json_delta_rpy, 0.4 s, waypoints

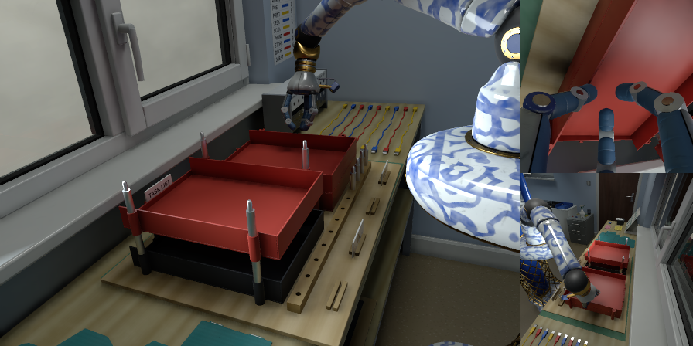R 555 -274 135, 0 37 -93, 0 93 37, 24, tips 0 -20 146, 18 10 147, -17 10 146. Base. Camera 160 774 519, 41 -81 -42, -90 -42 -8

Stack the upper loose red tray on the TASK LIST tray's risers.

{"arm": {"position": {"x": -0.5, "y": 0.8, "z": 0.6}, "thumb": {"thumb_x": 0.0, "thumb_y": -0.1, "thumb_z": 0.0}, "index": {"index_x": 0.0, "index_y": 0.1, "index_z": 0.0}, "middle": {"middle_x": 0.4, "middle_y": 0.5, "middle_z": 0.0}}, "base": {"forward": 8.1, "left": -10.3, "turn_left": 0.0}}
